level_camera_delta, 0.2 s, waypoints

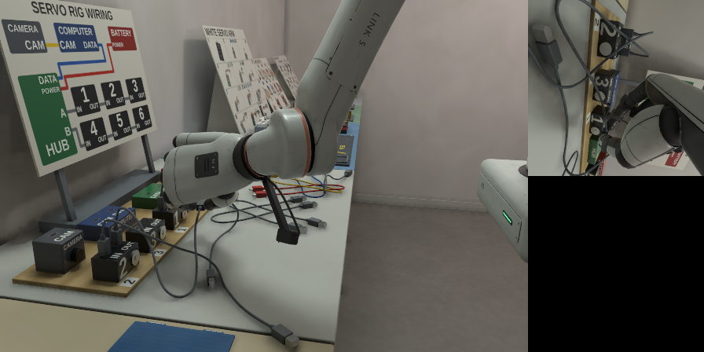R -110 263 763, -10 49 87, -99 -1 -11, 0, tips 31 50 175, 31 82 177, 8 53 98, -14 52 85, -30 52 80. Base. Camera 344, 0 28 96, 100 -1 0

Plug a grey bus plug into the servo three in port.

R467502470499468500500t500507498i499492497m500499501r500499501l502499501 B500500500
